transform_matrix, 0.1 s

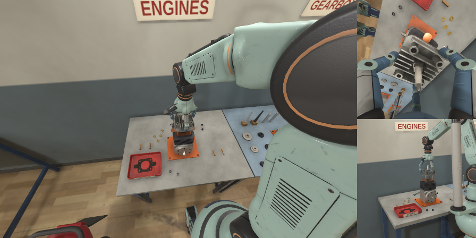R 416 121 287, 0 0 -100, 100 -1 0, 96, tips 0 -50 147, 53 29 147, -51 28 147. Base. Head -8 50. Camera 48 199 744, 64 -9 -77, -14 -99 0
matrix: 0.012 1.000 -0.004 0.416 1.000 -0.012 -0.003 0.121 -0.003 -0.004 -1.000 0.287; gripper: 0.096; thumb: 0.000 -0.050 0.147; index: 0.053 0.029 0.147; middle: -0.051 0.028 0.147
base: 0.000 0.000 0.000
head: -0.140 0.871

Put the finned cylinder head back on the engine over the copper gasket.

matrix: 0.012 1.000 -0.004 0.416 1.000 -0.012 -0.003 0.121 -0.003 -0.004 -1.000 0.283; gripper: 0.081; thumb: 0.000 -0.031 0.144; index: 0.002 0.014 0.135; middle: -0.002 0.013 0.134
